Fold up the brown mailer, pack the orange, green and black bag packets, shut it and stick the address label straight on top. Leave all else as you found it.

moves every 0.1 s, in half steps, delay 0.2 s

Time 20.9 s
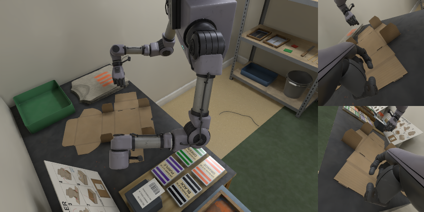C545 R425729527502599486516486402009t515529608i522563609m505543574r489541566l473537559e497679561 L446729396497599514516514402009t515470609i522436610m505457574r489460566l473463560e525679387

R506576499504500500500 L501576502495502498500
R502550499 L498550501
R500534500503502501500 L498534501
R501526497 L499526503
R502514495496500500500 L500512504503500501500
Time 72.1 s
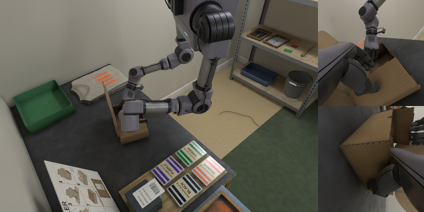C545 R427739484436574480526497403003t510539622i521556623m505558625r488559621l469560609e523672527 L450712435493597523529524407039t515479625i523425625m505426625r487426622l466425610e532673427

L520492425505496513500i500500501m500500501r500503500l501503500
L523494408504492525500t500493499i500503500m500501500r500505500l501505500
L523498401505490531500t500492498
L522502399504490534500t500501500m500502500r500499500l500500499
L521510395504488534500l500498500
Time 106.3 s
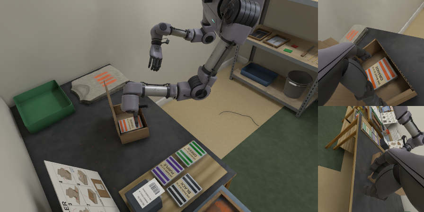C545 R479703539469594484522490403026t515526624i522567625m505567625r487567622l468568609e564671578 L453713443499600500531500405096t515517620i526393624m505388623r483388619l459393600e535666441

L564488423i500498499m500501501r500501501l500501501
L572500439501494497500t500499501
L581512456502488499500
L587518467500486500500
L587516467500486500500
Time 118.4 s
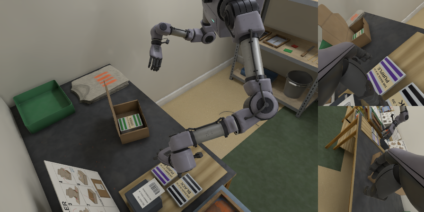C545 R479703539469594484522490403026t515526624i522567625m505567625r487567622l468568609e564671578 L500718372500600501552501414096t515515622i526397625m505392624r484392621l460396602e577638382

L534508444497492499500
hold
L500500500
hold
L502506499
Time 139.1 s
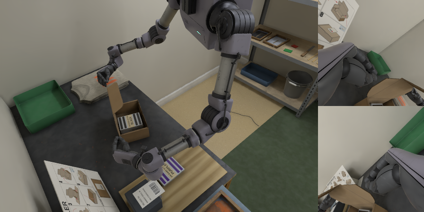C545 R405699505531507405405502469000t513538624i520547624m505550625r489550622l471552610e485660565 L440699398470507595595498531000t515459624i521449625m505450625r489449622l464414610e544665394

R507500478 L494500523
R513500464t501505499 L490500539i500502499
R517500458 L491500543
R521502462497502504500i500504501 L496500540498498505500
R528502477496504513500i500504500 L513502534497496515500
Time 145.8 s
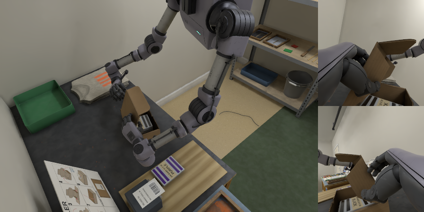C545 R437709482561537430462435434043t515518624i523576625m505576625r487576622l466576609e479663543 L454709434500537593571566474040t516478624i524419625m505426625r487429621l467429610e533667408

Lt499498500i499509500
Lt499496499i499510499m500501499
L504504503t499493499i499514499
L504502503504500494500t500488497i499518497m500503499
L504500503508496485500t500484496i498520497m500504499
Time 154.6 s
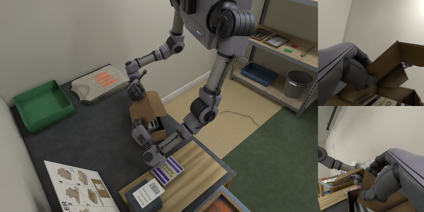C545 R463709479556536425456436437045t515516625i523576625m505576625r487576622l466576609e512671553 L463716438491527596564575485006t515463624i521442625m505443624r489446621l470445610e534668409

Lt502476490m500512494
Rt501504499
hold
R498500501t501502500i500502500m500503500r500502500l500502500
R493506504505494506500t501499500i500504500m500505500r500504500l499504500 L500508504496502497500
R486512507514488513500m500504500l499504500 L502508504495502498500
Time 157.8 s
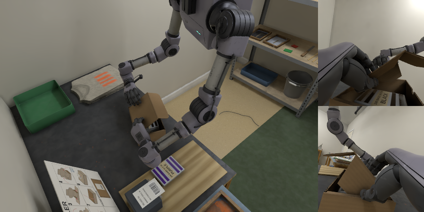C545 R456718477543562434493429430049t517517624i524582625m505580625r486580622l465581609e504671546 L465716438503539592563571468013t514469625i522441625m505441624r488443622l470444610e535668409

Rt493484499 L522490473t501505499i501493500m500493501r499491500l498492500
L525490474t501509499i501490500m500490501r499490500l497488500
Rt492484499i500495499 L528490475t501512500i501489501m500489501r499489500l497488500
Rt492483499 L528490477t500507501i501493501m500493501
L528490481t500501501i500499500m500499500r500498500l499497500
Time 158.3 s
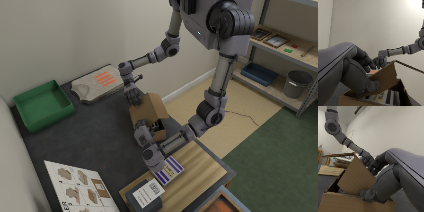C545 R457718477543562434493429430050t516516624i524581626m505580625r486580622l465581609e504671546 L471713430506542591562570464032t515477623i523430625m505430625r487431622l468432610e542669405

Rt492482499 L534488496502500499500t500501501i500498500m500498500r500497500l499497500
Rt497494500i500497500m500499500r500498500l501497500 L539484514505498497500t499500500i500499500m500499500r500499500l500498500
Rt499502500i500496500m500498499r501494500l501494500 L542482521507496496500t500504500i500495500m500495500r500495500l499495500
Rt499503500 L540480520505494497500t500507500i501493500m500493500r499493500l499494500
Ri499494500m500497500r500495500l501496500 L538474517501492502500t500508500i501492500m500492500r499492500l498492500
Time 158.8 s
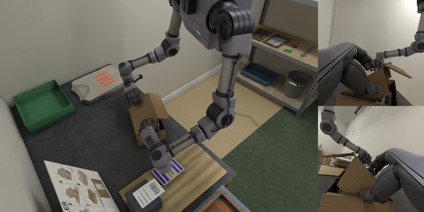C545 R457718477543562434493429429049t516516624i523580625m505580625r486580622l465580609e504671546 L479710427506540591563569465046t515484625i523423625m505423625r486423622l466422610e553669403

Rt499501500i499493500m500497500r500497500l501497500 L534466514497488504500
R504506498t499499500 L532462510493488504500i500497500
Rt499498500i500494500m500499500 L531462513493486504500i500499500l500499499
Rt499497500i500496499 L521474523496482505500t500504500i500496500m500497500r500497500l500498499
Rt499496500m500501500 L510486533497478504500t500506500i501494500m500494500r499494500l499495498
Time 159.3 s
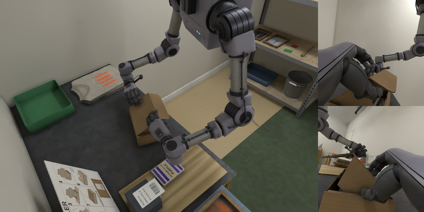C545 R457719477543562434493429430044t516519624i524580626m505577625r487573622l466573609e503671546 L488702432498542591565570470063t515492624i524415625m505414625r486414622l464413610e572668404

Ri500497500 L499498543499476503500l500498500
L495506543500478500500
Rt498496501 L494506528500486500500l500500501
Ll500499500
hold
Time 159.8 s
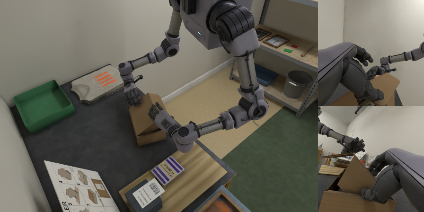C545 R457719477543562434493429430045t516519623i524581625m505577625r487572622l467573609e503671545 L489699441480544588568570480075t515498625i525408625m505408625r485408622l463410609e586666411

hold
L502500499
Ll500499500
Rt498495500
hold
L504500498
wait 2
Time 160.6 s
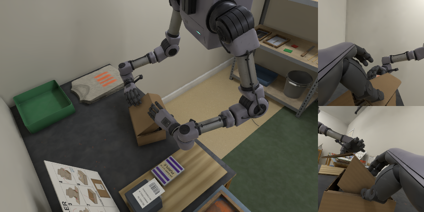C545 R457718477543562434493429430045t516519624i524581626m505577625r487572622l467573609e503671546 L489699442478544587569570482075t515498624i525408625m505408625r485408622l463409609e586666413

hold
L497512499
L496522500500498500500
L496528500
L496528500
L492526497
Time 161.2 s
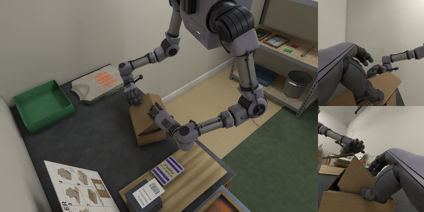C545 R457719477543562434493429430045t516519624i524580626m505577625r487572622l467573609e503671546 L489701442478544587569570482075t515498624i525408625m505408625r485408622l463409609e585667413

L489524497
L487522496
L482522496
L479520495
Rt499495501 L478516493
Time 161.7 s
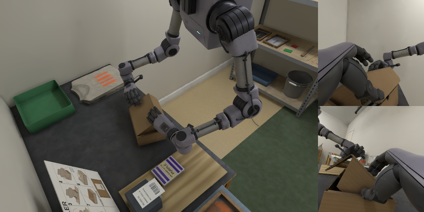C545 R457719477542562434494429429044t516519624i523579626m505577625r487572622l467573609e503671546 L486708441477544587569570483074t516498625i525408625m505408625r485408622l463409609e580669415

L478516496t498501500
L479514497
L486508498t497501499
Lt496500499
R506506499r500501500l500501500
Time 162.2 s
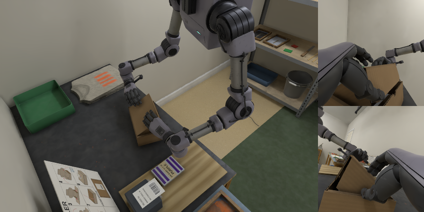C545 R457719477542562434494430429043t517520624i523578626m505577625r487572622l467573609e503671546 L481712440477544587569570482075t517499625i525408625m505408625r485408622l463409609e573671415

R507510501t498498501i500498500m500499501r500502500l499502500
Rt499501500r500501500l500501500 Lt496500500
R506512504t499504500i500495500m500499500r500499500l500499500
R506512504t499504500i499493499m500498499r500498500
R506512504i499491499m500497499r500497500l501497500
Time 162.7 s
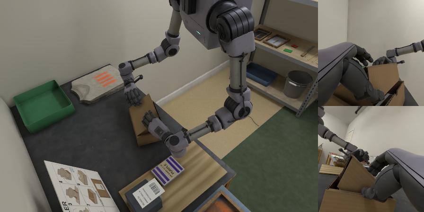C545 R457719478542562434494429429040t516522624i523578626m505577626r487574622l466574609e503671546 L480713440477544587569570482076t516499624i525408625m505408625r485408622l463409609e572671415

hold
R506510504 Lt497497501
Lt498497501
Lt498496501
Lt499495500
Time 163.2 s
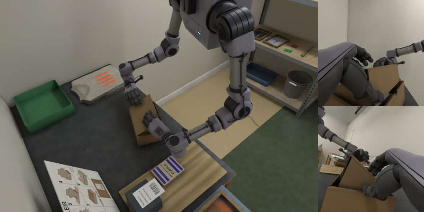C545 R457720478542562434493429430035t516528624i523579626m505577625r487571622l467571609e503671546 L480713440477544587569570483078t514501624i525408625m505408625r485408622l463409609e572671415

hold
Lt499494500
L502500499
Lt499494500
L504500500t500495500
L505498502t500495500
L505498502
L504498500
hold
Lt499497501
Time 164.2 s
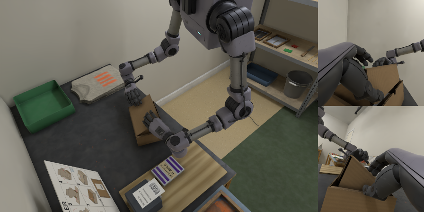C545 R457720478542562434493429430035t516528624i523579626m505577625r487571622l467571609e503671546 L481713440477544587569570482074t515498624i525408625m505408625r485408622l463409609e573671415

L500500500
hold
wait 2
L500502500
L500506500t500497500
L498508501
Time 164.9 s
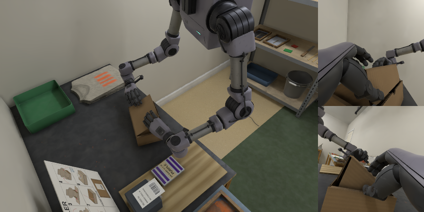C545 R457720478542562434493429430034t516528623i523578626m505577625r487571622l467571609e503671546 L481713440477544587569570482075t515498625i525408625m505408625r485408622l463409609e573671415

L497508499
L497508499
Rt501497500m500499500 L500508500t498497500
Rt501499500i499491499m500497500r500498500l500498500 L500506500
Rr500497500
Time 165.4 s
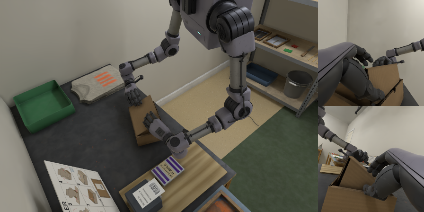C545 R457720479542562434494429430032t516529623i523576626m505575625r487571622l467571609e503671546 L481715440477544587569570482075t516498625i525408625m505408625r485408622l463409609e572671415

Lt497498500
Rl500499500
hold
hold
L502502499t499500500i500503500m500503500r500503500l500502501
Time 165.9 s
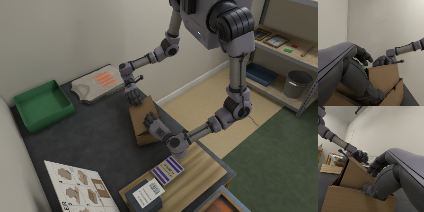C545 R457720479542562434494429430030t516529623i523574626m505574625r487568622l467569609e503671546 L481715440477544587569570482075t516498625i525408625m505408625r485408622l463409609e571671415

L503506501t500493500i500504500m500502499r501506500l501504501
L504506500t500480500i499510501m500505500l501504501
Rt500500501i499493499m500498500r500499500l500499500 L504506498t500476499i499511501m500505500
L505504497t501468496i499514500m500507500
Rm500497499 L506504499t501475495i499510499
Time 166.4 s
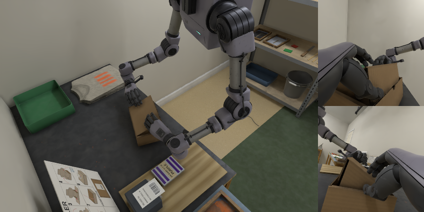C545 R457720479542562434494429430029t516529623i523573626m505573625r487568622l467569609e503671546 L482716440477544587569570482061t516490625i524416626m505412625r486414622l464414610e571671415

Rm500497499 L506504499t498510500i500498499m500504500r500505500l501503500
L506504499i500500499m500505500r501508500l502507500
Rt499501500m500497500r500498500l500498500 L506504499t496519501i500499499m500504500r501506500
Rt499501500i500495499l501497500 L509506500t498508500r500505500
Rr500498500 Lt499500500
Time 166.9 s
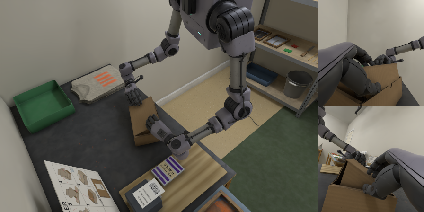C545 R457721479542562434494429430025t517530624i523570625m505571625r487567621l468568609e503671546 L483717440477544587569571482049t515484624i523422625m505420625r486418622l465418610e572671415

Rt499499500r500498500 Lt501497500r500504499
R502504499t499498500i500499500 Lt501497500r500505499
Rt499497500 Ll501503500
Rt498497501 Lt500499500
Rt498496501i501500500 Lr500505500
R504504498503500501500t499497501r500499500 L505500497t500502500i500498500m500498500r500502500l500501500
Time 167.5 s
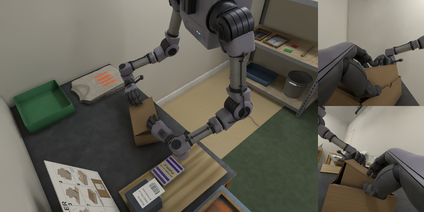C545 R457721479543562434494429430022t517531623i522568625m505569625r488565622l468565609e503671546 L483717440477544587568571482050t515486624i523421625m505421625r486419622l465419609e572671415

R504500500513498504500t500499500r500500499 L512488494501502497500t500505500i501494500m500494500r500498500l499496500
R504498503524496508500t500500499r500500499 L520472487501506497500t500499500i500500501m500499500r500503500l500501500
R504496503528494511500m500501500r500501500l500501500 L524454472500506500500t500498500m500502500r500502500
R505496504529494512500t500499500i500501500 L523442457500504500500m500503500r500501500l500502500
R507502505524496517500r500502501l500502500 L525434440
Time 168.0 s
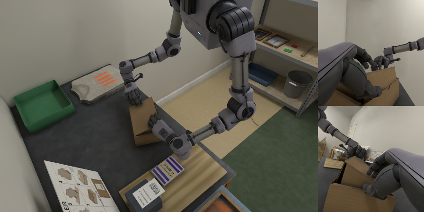C545 R457720479541571442498437422024t517531623i522569625m505571625r488565621l468565609e505671546 L486713438480544587569570480054t515487624i524418625m505418625r486421622l465419609e575670413

R508508507517496520500t500496501i500502500m500501500r500503500l499503500 L523436435501500497500t500499500i500502500m500501500r500502500l500502500
R510514506510496520500t500491501i501505500m500505500r499508500l498508500 L515460445494496488500t500495500i500505500m500505500r501506500l501506500
R510518506503498514500t499491501i501506500m500505500r499509500l498509500 L504492464487492475500t500492500i499508499m500508500r501509500l502509500
R510520506501500511500t499492501i501506500m500505500 L502508472485490470500t500489500i499510499m500510500l502510500
R509522504499500507500t499495500i500503500m500503500 L502510470482488469500t500491500i499506500m500505500r500505500l501505500
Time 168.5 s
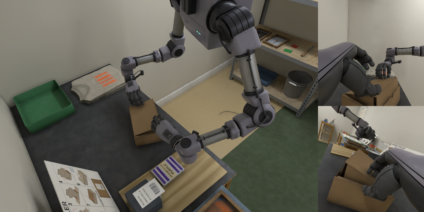C545 R458722481530584455510451413035t517525624i523574625m505575625r487571622l467571609e512672545 L491700424482549586573565478045t515483624i523424626m505423625r487425622l466424609e585662396

R509520500t499497500i500499500 L502508465480486470500t500497500i500504500m500505500r500504500l501503500
R507520501l500501500 L502506465480484470500i500500501m500501500
Ri500498500m500499500 L501504463480484470500t501494498i500504499m500503499
R504508500m500498500 L502504461479482472500t500499500i500501500m500501500
Rm500497500 L503502458477482473500t500497500i500503500
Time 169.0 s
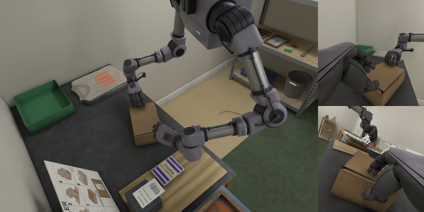C545 R459726482526585454512450414045t515518624i523577625m505579625r487577622l466576609e514672545 L492703415490566574591537480028t515475624i522432626m505432625r487433622l468432609e592655390

L504500455478480475500t500491498i500505499m500502500
Rm500498500 L503496453477478478500t500501500i500501500m500501500
Rm500498500 L503494453476478479500t500503501i500498500
Rm500497500r500498500 L504492451476478479500
L501488445475476481500
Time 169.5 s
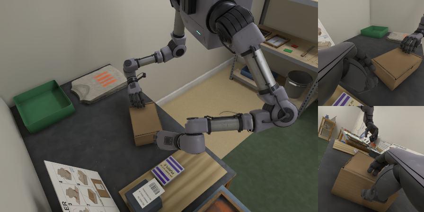C545 R459726482526585454512450414044t515518624i523576625m505577625r487577622l466576609e514672545 L493703402495581559599512492019t515469623i522436625m505434625r487433622l468432609e597649385

L503482445473474487500
Rm500497500 L503478445471474488500
L501474441472474489500
L499470440471474492500
Rm500497500 L499464440470474495500
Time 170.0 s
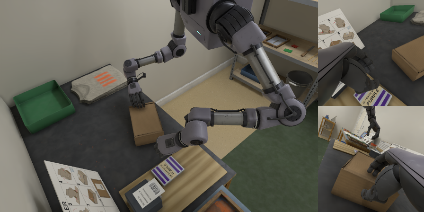C545 R459726482526585454512450414043t515518624i523576625m505576625r487576622l466576609e514673545 L493699387497593537599498514024t515473625i522434625m505434625r487433622l468432609e600644381

L497458441470474498500
L498454443470476502500
L497452445469476505500
L496450448468476507500
L493448452469476509500
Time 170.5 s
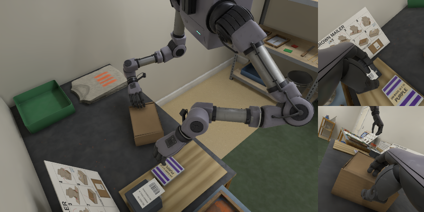C545 R459726482526585454512450414043t515518624i523576625m505576626r487576622l466576609e514673545 L492688370492599511593503537024t515473625i522434625m505434625r487433622l468432609e601638376

L495446455471478513500
L495444460471480517500
L497448463472480521500
L495450469476482523500
L496450471477482525500
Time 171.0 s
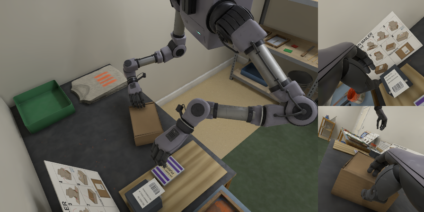C545 R459726482526585454512450414043t515518624i523576625m505576625r487575622l466576609e514672545 L490673358481596481582526551024t515473625i522434625m505434625r487433622l468432609e602635373

Rm500496499 L497450472476484528500
L498454479480486531500
L499454480481490532500
L498456483483492533500
L497460486485494532500
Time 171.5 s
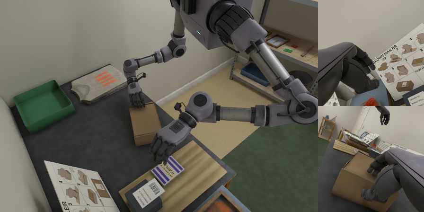C545 R459726482526585454512450414043t515518624i523576625m505576626r487576622l466576609e514673545 L488660351464585461566553554024t515473625i522433625m505434625r487433622l468432609e603631371

L498476492490496521500
hold
Rr500500501
hold
R500500500
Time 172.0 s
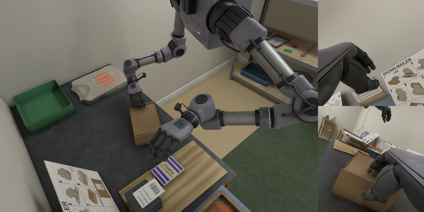C545 R459726482526585454512450414043t515518624i523576625m505576625r487576622l466576609e514673545 L487651348449571451551571549024t515473625i522433625m505434625r487433622l468432609e603623366

R502488499r500500499
R501472497r500500499
R499462498m500501500
R495458498501502502500t500498500i500501500m500504500r500502500l500501500
R472452503501504506500t500495500i500505500m500508500r500505500l499505500
R445442508502506513500t500492500i501508500m500510500r499508500l498507500
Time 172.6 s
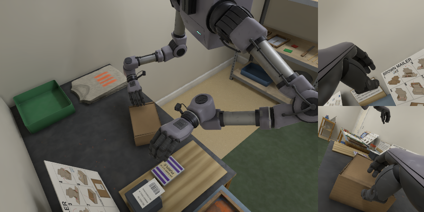C545 R459722481526585455512451414041t515518624i523576625m505573625r487576621l466576609e515672546 L487651348450571451551571549024t515473625i522433625m505434625r487433622l468432609e603623366

R433434509503508514500t500490500i501510500m500511500r499510500l498510500
R435432509504508516500t500489500i501510500m500511500r499511500l498510499 L500500500
R443432507501506515500t500488500i501511500m500511500r499511500l498509498
R445428506501506515500t500488500i501511500m500511500r499511500l498508497
R447424507502508517500t500489500i501510500m500511500r499511500l498508496
